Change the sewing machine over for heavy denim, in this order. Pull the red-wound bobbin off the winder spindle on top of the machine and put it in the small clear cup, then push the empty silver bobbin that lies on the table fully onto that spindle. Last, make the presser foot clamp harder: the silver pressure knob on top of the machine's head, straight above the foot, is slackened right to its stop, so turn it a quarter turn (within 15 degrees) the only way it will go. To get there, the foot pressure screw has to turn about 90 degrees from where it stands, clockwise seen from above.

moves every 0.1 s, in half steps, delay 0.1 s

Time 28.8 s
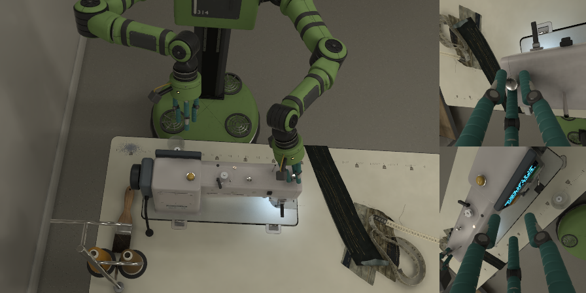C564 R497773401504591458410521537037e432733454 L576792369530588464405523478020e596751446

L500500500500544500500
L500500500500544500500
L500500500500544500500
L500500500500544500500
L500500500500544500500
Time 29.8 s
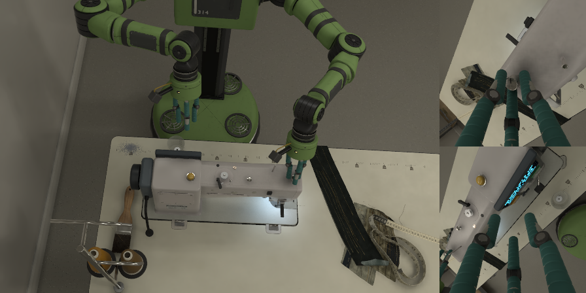C564 R497773401504591458410521537037e432733454 L576792369499589454415523547020e611754454

L500502500500544502500
L500502500500544500500
L500502500500544500500
L500502500500544500500
L500502500500544500500
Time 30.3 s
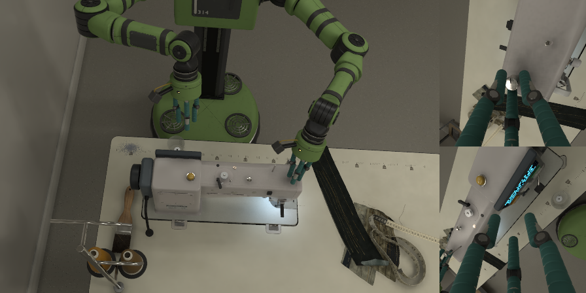C564 R497773401504591458410521537037e432733454 L576791369484588456434523572020e614756456

L500502500500544502500
L500502500500544502500
L500502500500540502500
L500502500500528500500
hold
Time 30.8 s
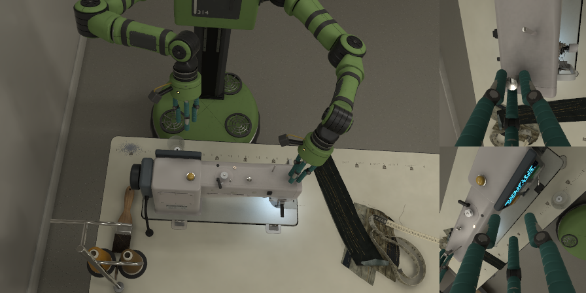C564 R497773401504591458410521537037e432733454 L576791369468588465465523591020e613757455

hold
hold
L500502500500500500520
hold
hold
hold
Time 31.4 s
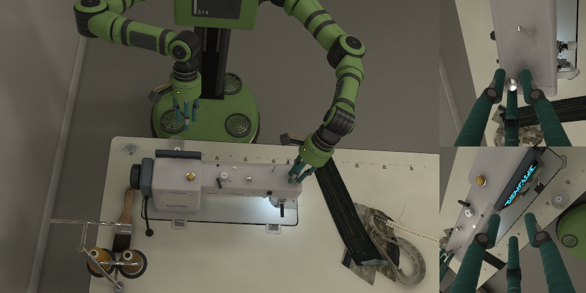C564 R497773401504591458410521537037e432733454 L576792369467588467468523592032e612757454

L500494500
L502478504
L503458514
L508438534
L511428556
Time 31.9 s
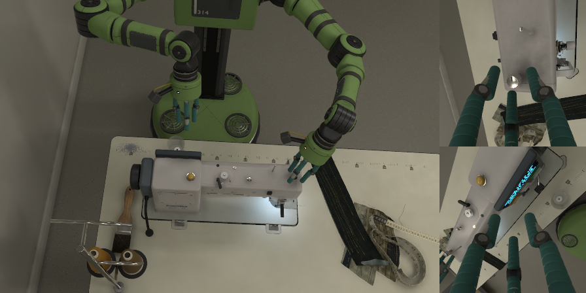C564 R497773401504591458410521537037e432733454 L576788370467588466468523592040e612755455

L515426571
L515430575
L513442565
L508456550
L505476528
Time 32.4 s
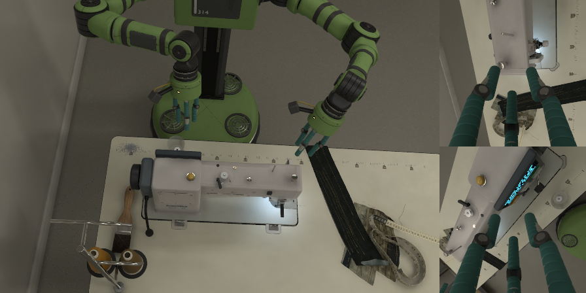C564 R497772401504591458410521537037e432733454 L579772385467588466468524592040e622750463

hold
L500500502
hold
L500500500
hold
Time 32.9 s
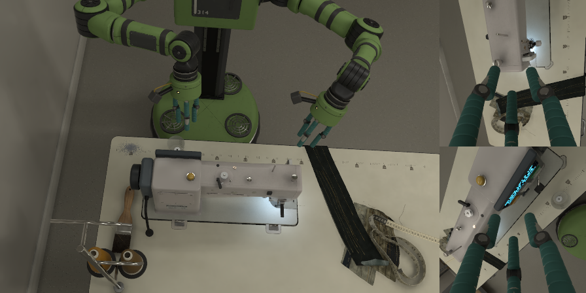C564 R497773401504591458410521537037e432733454 L580769388467588466468523592040e624749465

hold
hold
hold
hold
hold
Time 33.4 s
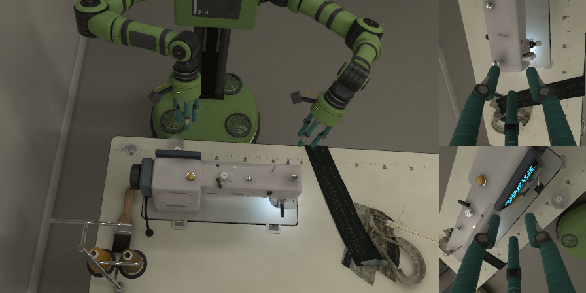C564 R497773401504591458410521537037e432733454 L580769388467588466468523592040e624749465

done
